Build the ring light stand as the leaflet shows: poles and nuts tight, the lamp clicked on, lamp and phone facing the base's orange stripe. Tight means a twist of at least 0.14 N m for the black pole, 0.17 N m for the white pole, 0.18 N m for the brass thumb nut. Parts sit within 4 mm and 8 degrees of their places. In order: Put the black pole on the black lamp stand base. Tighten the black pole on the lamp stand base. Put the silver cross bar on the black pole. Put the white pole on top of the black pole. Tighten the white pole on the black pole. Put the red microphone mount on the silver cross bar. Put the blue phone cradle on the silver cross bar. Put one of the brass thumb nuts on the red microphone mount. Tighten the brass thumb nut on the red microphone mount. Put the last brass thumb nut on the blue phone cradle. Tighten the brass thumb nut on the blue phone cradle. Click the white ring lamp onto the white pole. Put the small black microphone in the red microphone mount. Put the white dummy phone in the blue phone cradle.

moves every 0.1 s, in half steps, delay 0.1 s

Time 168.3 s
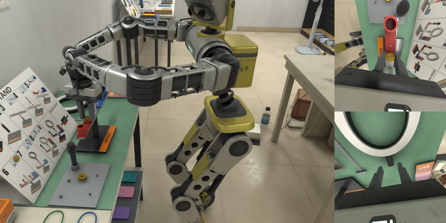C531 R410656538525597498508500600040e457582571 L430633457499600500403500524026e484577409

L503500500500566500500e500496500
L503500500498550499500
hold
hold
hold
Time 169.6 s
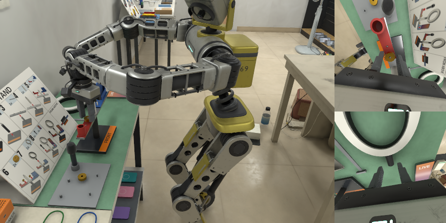C531 R410656538525597498508500600040e457582571 L430633457499600499415500553036e484577410

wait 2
L503488500
L504474498501500498500
L504462495501494498500
L502456491500482500500
L500460480500458500500
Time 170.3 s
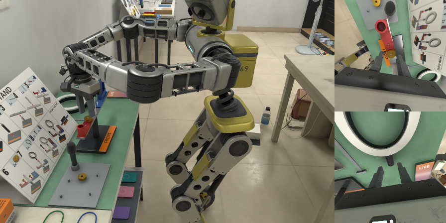C531 R410656538525597498508500600040e457582571 L430626456500600500413500550036e485575409

L499472467500434500506
L500484463500420500500e512486487
L499494464500414500500e516486485
L500500466500410500500
L500504466500406500500
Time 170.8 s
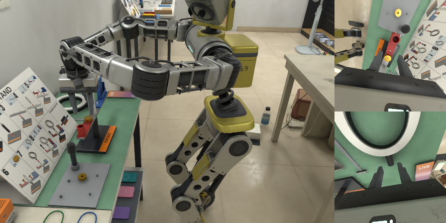C531 R410656538525597498508500600040e457582571 L430621448500600500401500484042e488571406

L500506466500408500500
L499506467501410498500
L499504467501408498500e514494488
L500504466500406500500
L499502467500408500500
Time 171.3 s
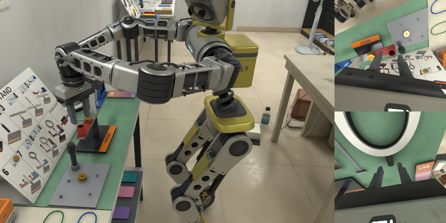C531 R410656538525597498508500600040e457582571 L430622438500600500450500414042e492571402

L499504467500410500500
L499504467500408500500
L500504466500406500500e513496489
L499504467500408500500e512494491
L498504469500412500500e510494493
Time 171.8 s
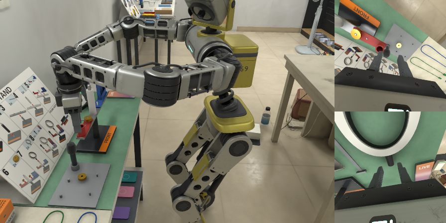C531 R410656538525597498508500600040e457582571 L430623430500600500526500403042e495571399

L501508468500410500500
L501514468500406500500
L502534474500408500500
L501554481500412500500
L503576485500412500500e502520494
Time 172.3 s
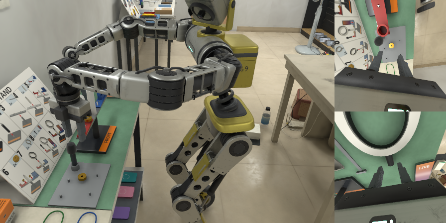C531 R410655538525597498508500600040e457582571 L430629421500600500594500465042e498573396

L504590488500410500500
L502588491500416500500
L502580491500426500500
L502558494502446501500
L502536497500466500500
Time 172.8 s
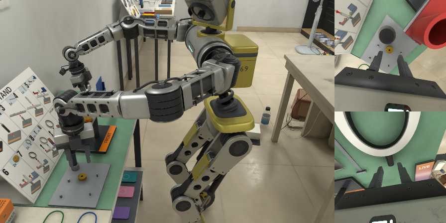C531 R410656538525597498508500600040e457582571 L431651418501600500592499540042e498580395

L501516498499482502500
hold
hold
hold
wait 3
L498508499
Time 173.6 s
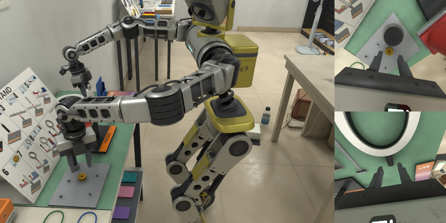C531 R410655538525597498508500600040e457582571 L431655418500600500587500550042e498582395

L500520497
L500534497
L498542496
L500536497
L501524498
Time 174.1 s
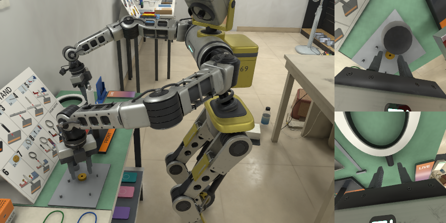C531 R410656538525597498508500600040e457582571 L431662417500600500587500550042e497585396

L500512500e495496504
Le495492504
hold
hold
hold
L500500500501500498460
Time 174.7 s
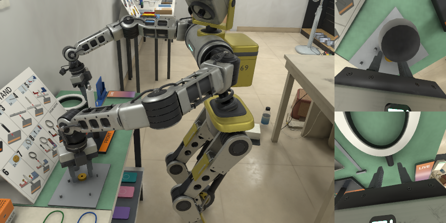C531 R410656538525597498508500600040e457581571 L431665417500600500587500550042e496586396

L500500500501500498460
L500500500500500500473
hold
hold
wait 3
L500488500
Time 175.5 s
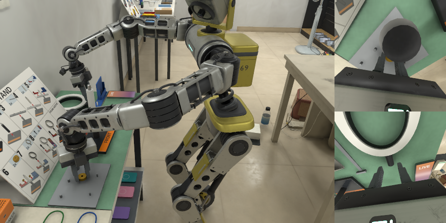C531 R410655538525597498508500600040e457581571 L431665417500600500587500550025e496586396

L500472500500502500500
L496450502500508500500
L492432504500520500500
L484416508500542500500
L479408512500560500500
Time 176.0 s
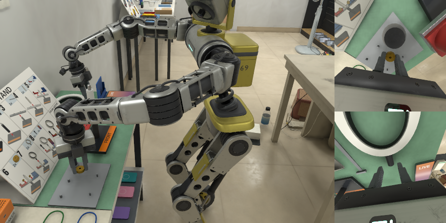C531 R410655538525597498508500600040e457581571 L430654418500600500590500543025e497582396

L472404514498572499500
L468402516498580499500
L467404521500582500500e474460533
L471410526500584500500e477460535
L478428543500588500500e469470539
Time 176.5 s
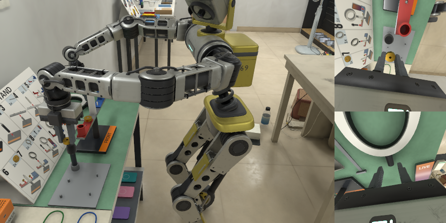C531 R410656538525597498508500600040e457581571 L423631421500600500599500484025e492573401

L483450567500590500500e472480539
L488470588498592499500e471488543
L493482601498596499500e467492548
L493486607500598500500e468494551
L495490608502596501500e468494554
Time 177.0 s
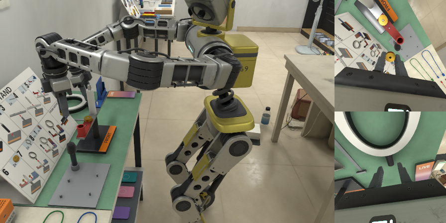C531 R410656538525597498508500600040e457582571 L418615442501600499545499411025e484567413

L498492608500594500500e470498557
L503498604500592500500e474498555
L514514595501584498500
L528528587501576498500
L536538579502568501500
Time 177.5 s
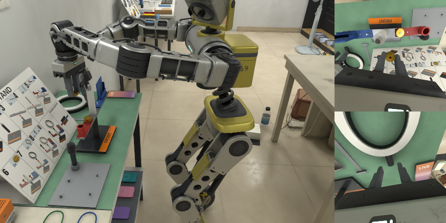C531 R410655538525597498508500600040e457581571 L419615470501600499460500408025e476567427

L538540570502558501500
L529532551500542500500
L519520531500526500500
L509508514
hold
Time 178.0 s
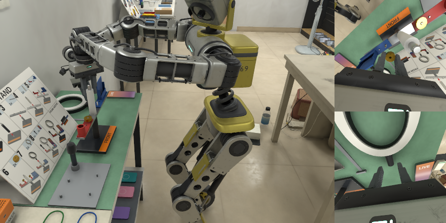C531 R410656538525597498508500600040e457582571 L427624486500600499422500437025e474572432

L500500500500500500500
hold
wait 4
L506504499
L511510498
L518518499e504500488
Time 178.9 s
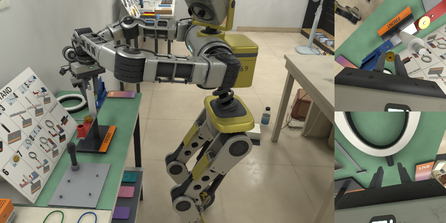C531 R410656538525597498508500600040e457582571 L429625487500600500421500438025e474572431

L521524498
L515518496
L507510498501502498500
hold
L500502500
